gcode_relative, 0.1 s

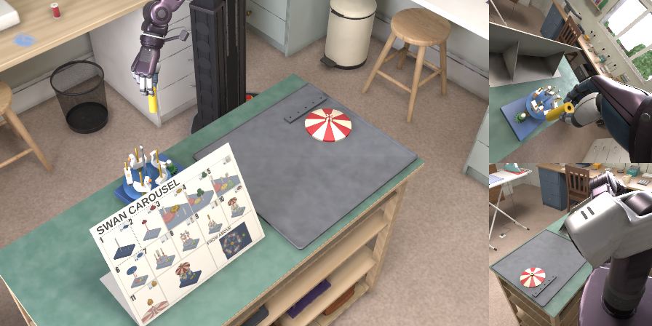R 121 -778 1116, -2 -4 -100, 17 -98 3, 15, tips 13 25 105, 20 53 105, 5 53 105, -8 35 49, -18 34 44. Base. Camera 927 -1779 2197, -31 60 -74, 89 46 0

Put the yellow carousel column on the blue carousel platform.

G91 G1 X0.0 Y0.0 Z0.0 A0.0 B0.0 C0.0 S0.9
M100 (base) -14.2 -10.3 1.2
